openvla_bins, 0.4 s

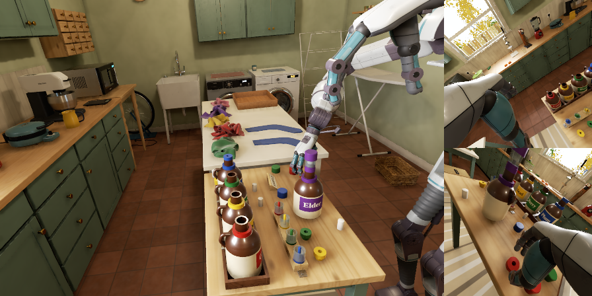R 389 100 1219, 9 90 42, -83 30 -47, 49, tips 22 24 153, 34 94 154, 9 93 155. L 258 -101 440, 8 90 43, 100 -9 2, 119, tips 22 14 152, 30 -130 154, 6 -130 154. Camera 664, -8 -90 -42

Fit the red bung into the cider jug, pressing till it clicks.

129 143 135 128 127 129 77 128 130 128 128 126 128 128 124 128 128 128 128 128 128 128 255 128 128 128 128 128 128 128 128 128
